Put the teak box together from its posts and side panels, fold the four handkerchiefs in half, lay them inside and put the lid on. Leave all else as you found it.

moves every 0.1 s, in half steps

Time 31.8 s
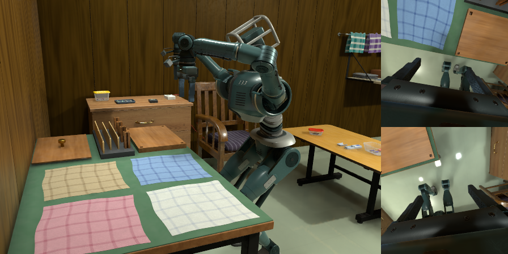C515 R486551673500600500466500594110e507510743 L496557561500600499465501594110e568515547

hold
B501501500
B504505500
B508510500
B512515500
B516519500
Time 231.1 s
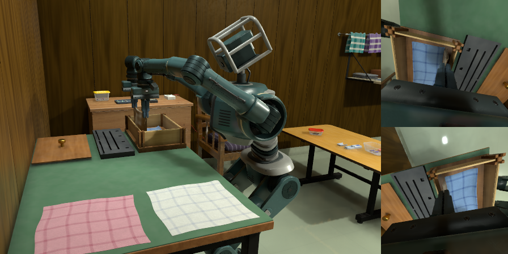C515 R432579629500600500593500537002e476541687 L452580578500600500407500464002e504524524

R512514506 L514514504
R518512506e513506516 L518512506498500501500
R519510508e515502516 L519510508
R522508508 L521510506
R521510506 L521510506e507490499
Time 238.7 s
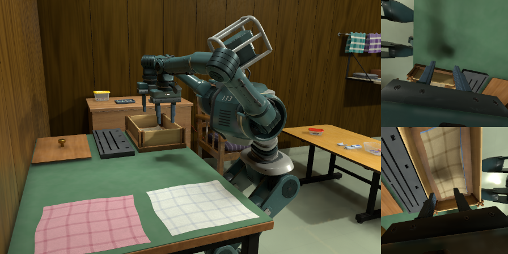C515 R456577598500600500593500536044e471529671 L476578547500600500407500463044e524517490

B500512500
B500517500
B501522500
B501526500
B500529500
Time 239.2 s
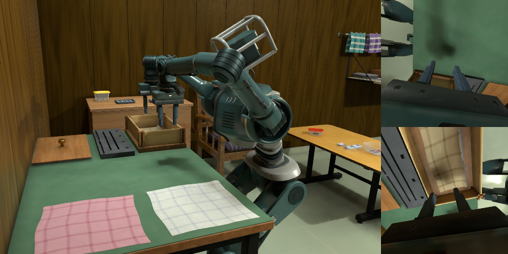C515 R459577588500600499593500536044e474529662 L479578538500600500407500463044e527517480

B500531500
B500534500
B501536500
B501537499
B500537499
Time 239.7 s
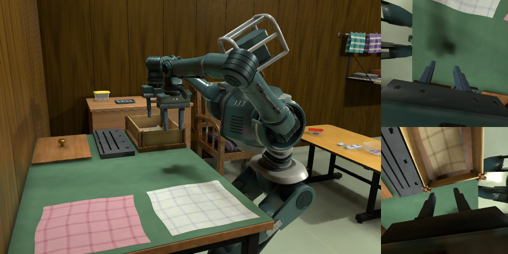C515 R466577571500600500593500536044e481529644 L486578520500600500407500463044e533517463

B500536500
B500536500
B501534500
B500532500
B500529500
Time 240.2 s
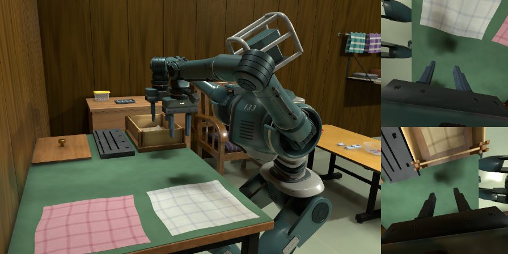C515 R472577553500600500593500536044e487529627 L492578502500600500407500463044e540517445

B500526500
B501522500
B500517500
B500512500
B500508500
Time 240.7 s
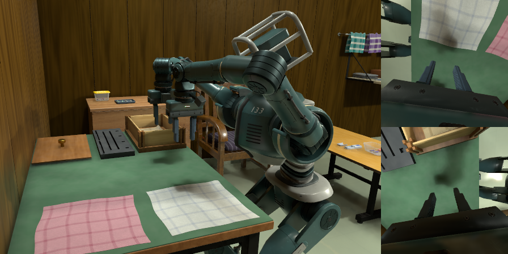C515 R476577543500600500593500536044e491529616 L496578492500600500407500463044e543517435

hold
hold
hold
hold
hold
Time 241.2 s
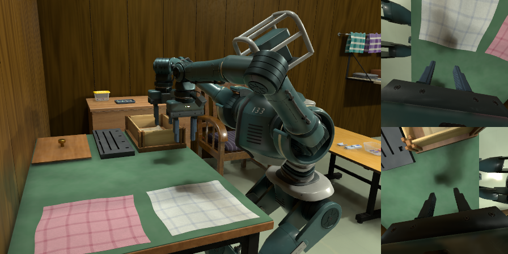C515 R476577542500600500593500536044e491529616 L496578491500600500407500463044e544517434

R502500496 L502500496
R502502490 L502502490
R508504481 L506504482
R510506471 L510506474
R515508462 L514508460
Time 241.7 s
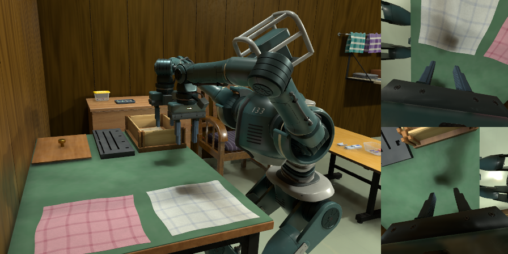C515 R478578537500600500593500536044e490528612 L498579487500600500407500463044e546517431

R516510453 L518510452
R518512446 L520512448
R520512442 L519512444
R522512441e492484445 L519512441e540514460
R522512441e495484443 L520512442e541514462
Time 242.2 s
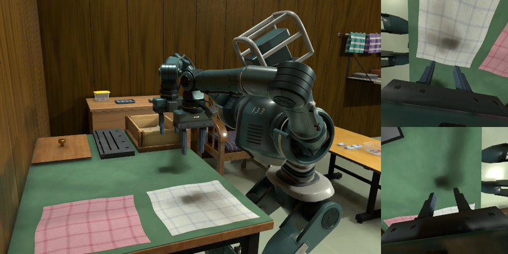C515 R483581522500600500593500536044e486525599 L503582472500600500407500463044e555522419

R522512441e495488443 L522510441e541518462
R522512441 L521512440e542522463
R521512440 L521512440e544522465
R520512442 L520512442
R522512441 L520512442
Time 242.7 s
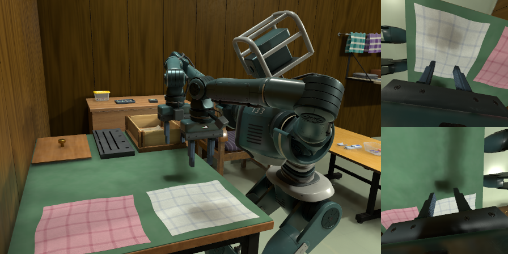C515 R489584506500600500593500536044e485523583 L509585456500600500407500463044e566527410

R522512441 L522514441
R522512441500498500500 L522512441
R520514442 L520512442
R520518445 L519516444
R518522449 L517524451e537526483
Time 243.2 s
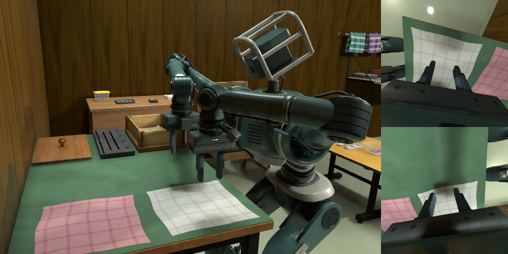C515 R495589491500600500593500537044e486524567 L515590440500600500407500463044e578536402

R514536457 L514536457e531526485
R512546467 L511546466e527526486
R510554471 L510554471500500500500
R508556475e502518468 L508556475
R506556482 L506554482
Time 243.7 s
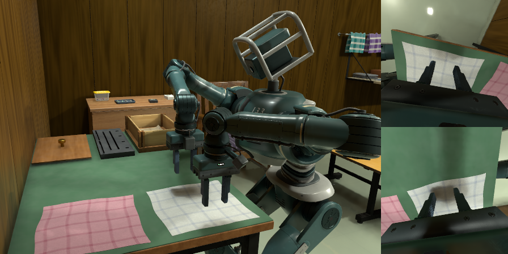C515 R498602483500600500593500537044e486529556 L518603432500600500407500463044e584544399

R502552490 L502550490
R502542496 L502542496
R502534499 L502534499
R500522500 L500524500
R500514500 L500514500e497514497
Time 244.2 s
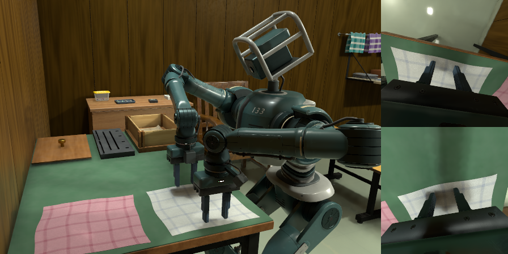C515 R498611482500600500593500536044e485533552 L518612431500600500407500464044e584548398

R500506500 Le497516497
R500502500 L500502500
hold
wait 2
R498502501 L498502501
R498508504 L498508504
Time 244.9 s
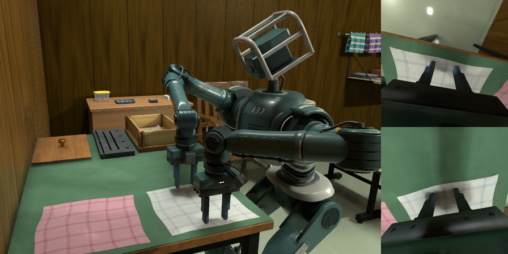C515 R498612482500600500593500536044e485534552 L518613431500600500407500464044e584550397

R498512504 L500510503
R501510502 L500508500
R500508500 L500506500
R500506500 L500506500
R500508500 L500506500
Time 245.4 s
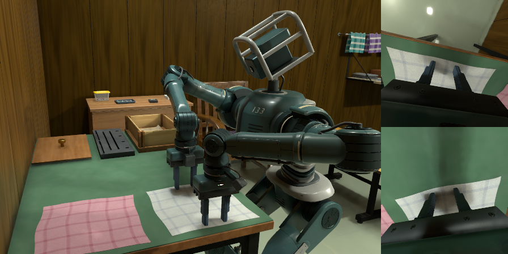C515 R498614482500600500593500536044e484535552 L518615431500600500407500463044e584550397

hold
hold
hold
R500506500
hold
R500506500500500500495 L500506500500500500494
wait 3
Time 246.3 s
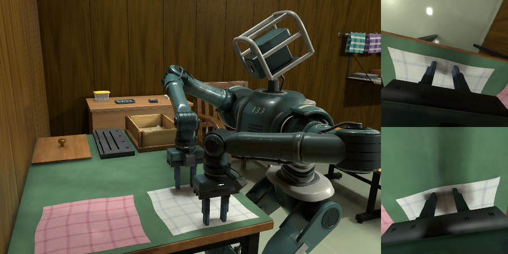C515 R498614482500600500593500536039e485535552 L518615432500600500407500463039e584550397

R499508498500500500495 L500506500502500499496
hold
R498506501 L500504500
hold
R500506500500500500496 L500506500500500500496
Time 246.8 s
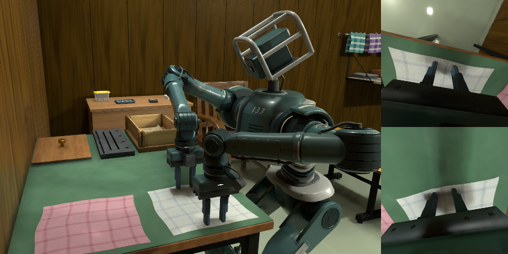C515 R498614482500600500593500536032e484535552 L518615432500600500407500463032e583550397

hold
hold
hold
R500508500500500500495 L500506500500500500495
hold
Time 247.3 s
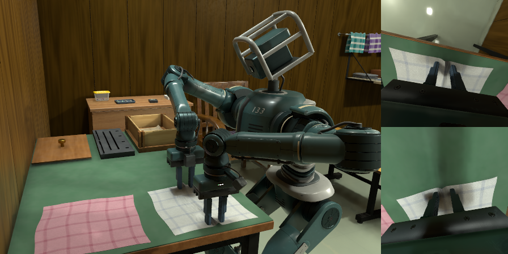C515 R498614482500600500593500536027e485535552 L518615432500600499407500463027e583550397

R497506500
hold
R497506500500500500496 L500506500502500499495
hold
R500508500
hold
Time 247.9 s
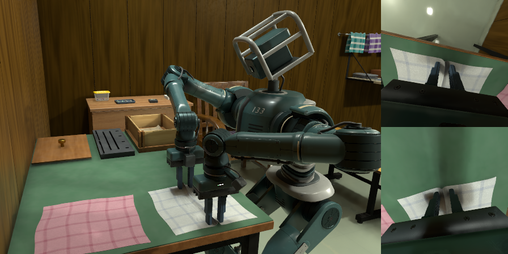C515 R498614482500600500593500536024e484535552 L518615432500600500407500463023e583550397

R500506500500500500495 L500504500500500500496
L500506500
hold
hold
R498506501500500500495 L500506500502500499495
hold
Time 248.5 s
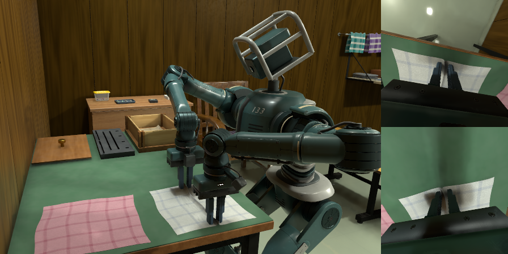C515 R498614482500600499593500536015e484535552 L518615432500600500407500463015e583550397

hold
hold
R499508498501500502496 L500506500500500500496
hold
R497506500
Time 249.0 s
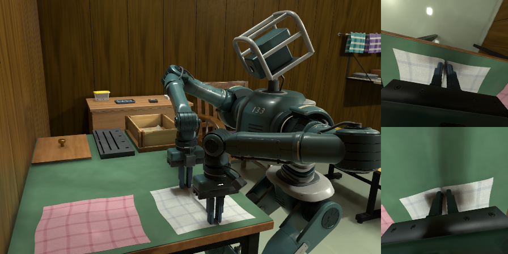C515 R498614482500600500593500536012e485534552 L518615432500600499407500463012e583550397

hold
R497506500500500500497 L502506499502500499497
R499506498500500500497
hold
L500506500500500500500
R500508500500498500497 L500506500500500500497
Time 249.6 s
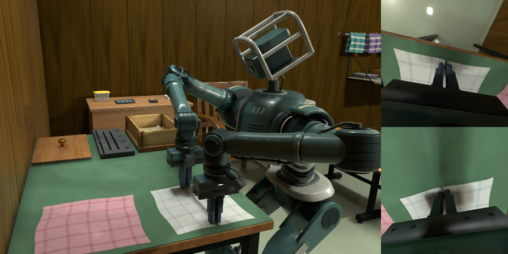C515 R498614482500600500593500536008e485535552 L518615432500600500407500463008e583550397

hold
R498506501500500500505 L502506499500500500505
hold
R500506500500500500495 L502508499502500499495
R500508500 L502506499
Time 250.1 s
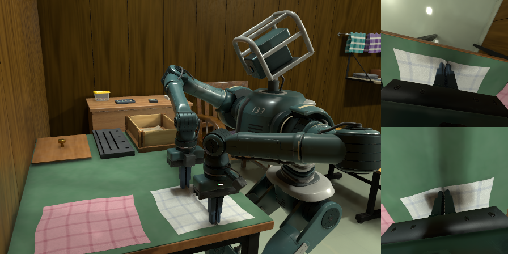C515 R498614482500600500593501536004e485535552 L518615432500600500407500463002e584551397

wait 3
R500506500
hold
hold
R498504501 L500504500
R498498501 L500500500
R500490500 L502492499
R500480500 L502482499
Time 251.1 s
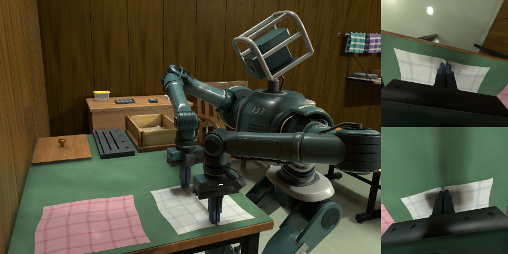C515 R498613482500600500593500536002e485534552 L518614432500600500407500463002e584551397

R500472500 L500470500
R500464500 L498464501
R500460500 L500460500
R499456498 L500458500
R497456500 L500456500
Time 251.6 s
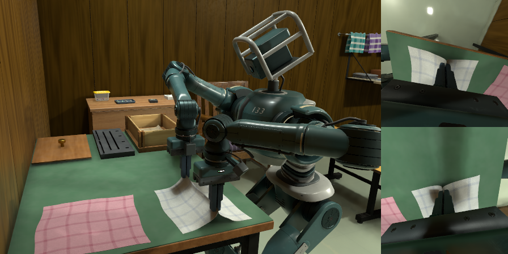C515 R498603482499600500593501536002e486530554 L518604432500600500407500463002e584548398

R500456500 L500456500
R500456500 L500456500
R500456500 L500456500
R500456500 L500456500e499480506
R500458500 L500458500e501478507
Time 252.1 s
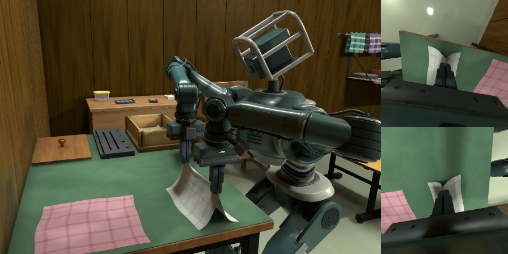C515 R498591482499600500593501537002e488526556 L518592432500600500407500463002e585544399

R498458501 L498458501
R494458502 L497458503
R493458503 L493458503
R489460506 L489460506
R485464510e506484511 L485464510
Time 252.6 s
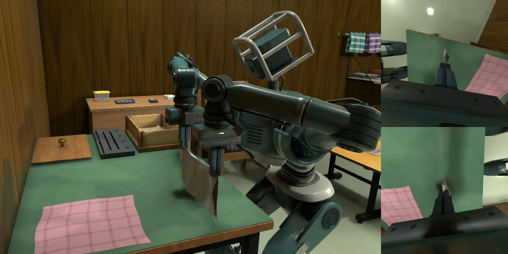C515 R497580483499600500593501537002e490523558 L516581432500600500407500463002e582539400

R480464511 L482466512
R477468513 L479466515
R476468515 L476468515
R474468516 L474468516
R473468517 L474468516
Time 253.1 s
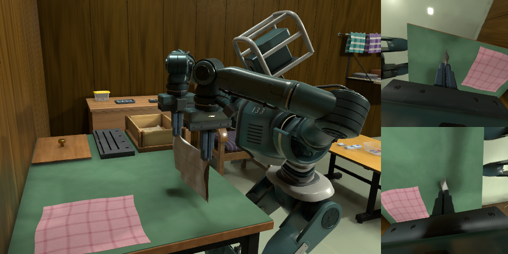C515 R490570486499600500593501537002e490520562 L510572436500600500407500463002e576533404

R473470517 L474468516
R474470516 L474470516
R476470515 L474472516
R477474513 L477474513
R482478512 L480478511e485480517
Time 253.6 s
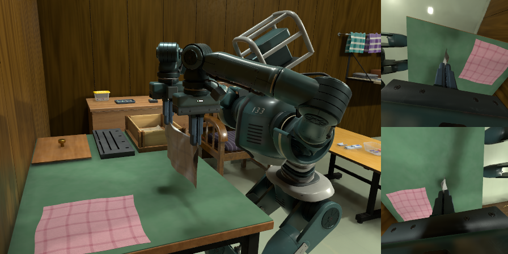C515 R484562491499600500593501537002e490519565 L503563440500600500407500463002e568528409

R485484510 L486484509
R489488506 L492490506
R494494502 L494494502
R498498501 L496496501
hold
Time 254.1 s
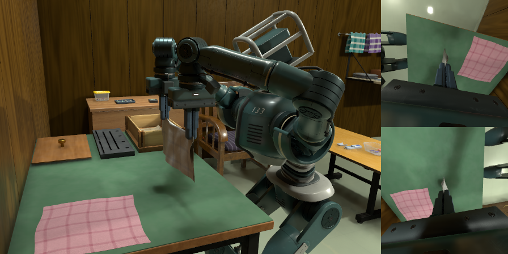C515 R481560492499600500593501537002e490519566 L501561442500600500407500463002e566525411

hold
hold
hold
hold
hold
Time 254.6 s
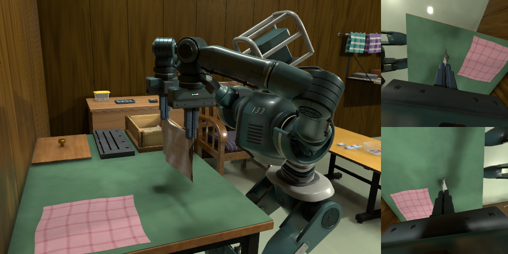C515 R481560492499600500593501537002e490518566 L501561442500600500407500463002e566525411

hold
hold
hold
hold
hold
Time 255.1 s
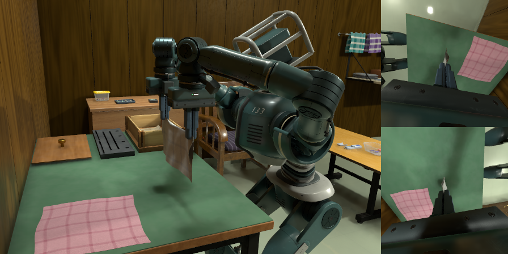C515 R481560492499600500593501537002e490518566 L501561442500600500407500463002e566525411

hold
B500499500
B500496500
B500491500
B500486500
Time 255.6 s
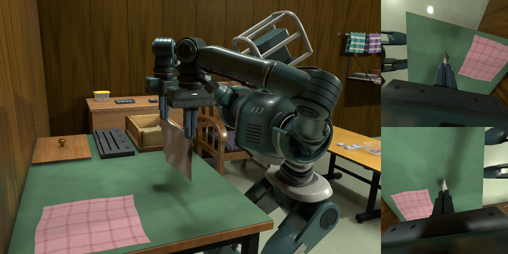C515 R480560494499600500593501537002e490518567 L500561444500600500407500463002e566525413

B500481500
B499477500
B499473500
B500470500
B500467500
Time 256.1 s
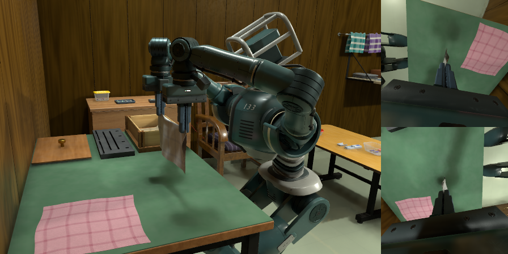C515 R476560508499600500593501537002e485518579 L495561457500600500407500463002e561525425

B500465500
B499464500
B499463500
B499463500
B500463500
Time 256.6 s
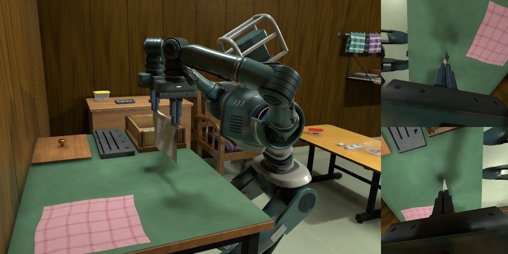C515 R470560525499600500593501537002e479518598 L490561474500600500407500463002e555525443

B500465500
B500467500
B499469500
B499472500
B500476500
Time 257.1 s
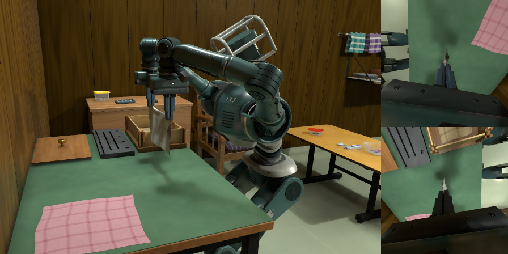C515 R464560543499600500593501537002e473519615 L483561492500600500407500463002e549525460

B500480500
B500485500
B500490500
B500495500
hold
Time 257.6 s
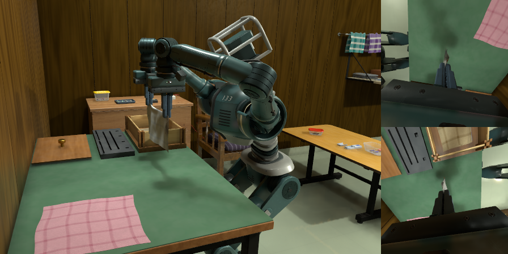C515 R462560548499600500593501537002e471519622 L481561498500600500407500463002e547525467

hold
L500500500
R498500504 L498500504
R496500511 L498500510
R494500521 L495500519
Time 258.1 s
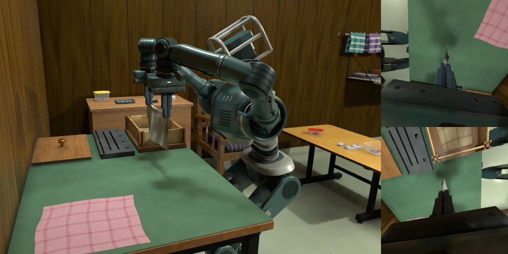C515 R461560549499600500593501537002e470519623 L481561498500600500407500463002e546525467

R491498528 L490500529
R487498538 L487498538
R484498547 L485498545
R483498555 L483498555
R481498559 L479498560
